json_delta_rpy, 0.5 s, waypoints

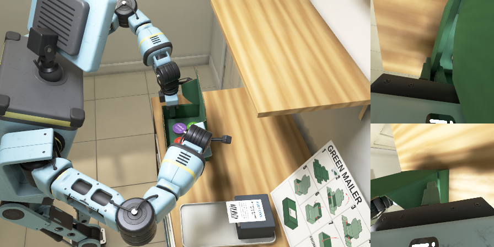R 558 -125 134, 24 57 -79, 10 -82 -56, 0. L 489 129 38, 6 0 -100, -3 -100 0, 9. Base. Camera 325 -985 1188, 13 67 -73, 98 -18 1

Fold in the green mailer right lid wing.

{"right": {"position": {"x": -0.7, "y": 63.4, "z": -0.5}, "rotation": {"roll": -13.0, "pitch": -11.5, "yaw": -0.5}}, "left": {"position": {"x": 0.9, "y": 1.8, "z": -5.0}, "rotation": {"roll": 0.2, "pitch": 0.2, "yaw": 1.1}, "grip": 0.00}}
